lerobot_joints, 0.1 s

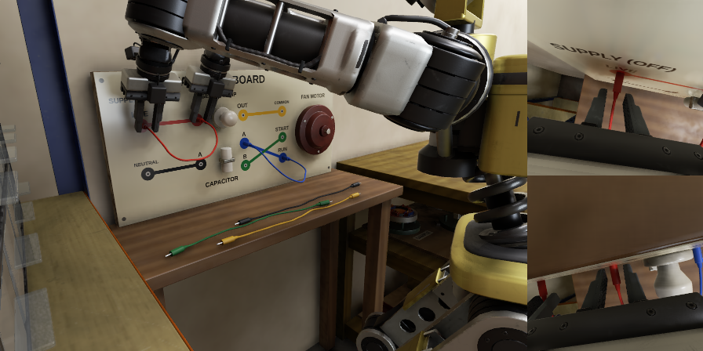R joints 109 1 -100 61 -91 77 -97, 592 27 243, 45 0 -89, -34 -92 -17, 26. L joints 112 31 -106 74 -85 69 -159, 619 169 239, 43 -7 -90, -35 -93 -9, 26. Torso joints 347. Base. Camera -12 644 329, 54 -80 -28, -83 -55 -3
{"right_j1.pos": 109.3, "right_j2.pos": 1.1, "right_j3.pos": -100.2, "right_j4.pos": 60.9, "right_j5.pos": -91.3, "right_j6.pos": 77.4, "right_j7.pos": -96.9, "right_grip.pos": 24, "left_j1.pos": 112.0, "left_j2.pos": 30.6, "left_j3.pos": -106.2, "left_j4.pos": 73.7, "left_j5.pos": -84.8, "left_j6.pos": 69.0, "left_j7.pos": -158.6, "left_grip.pos": 24, "t1.pos": 347.4, "forward.pos": 0.0, "left.pos": 0.0, "turn_left.pos": 0.0}

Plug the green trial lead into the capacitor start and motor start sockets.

{"right_j1.pos": 109.7, "right_j2.pos": 1.3, "right_j3.pos": -100.1, "right_j4.pos": 61.9, "right_j5.pos": -91.2, "right_j6.pos": 77.7, "right_j7.pos": -96.2, "right_grip.pos": 24, "left_j1.pos": 112.4, "left_j2.pos": 31.2, "left_j3.pos": -106.1, "left_j4.pos": 74.7, "left_j5.pos": -84.8, "left_j6.pos": 69.3, "left_j7.pos": -158.3, "left_grip.pos": 24, "t1.pos": 347.4, "forward.pos": 0.1, "left.pos": 0.1, "turn_left.pos": 0.0}
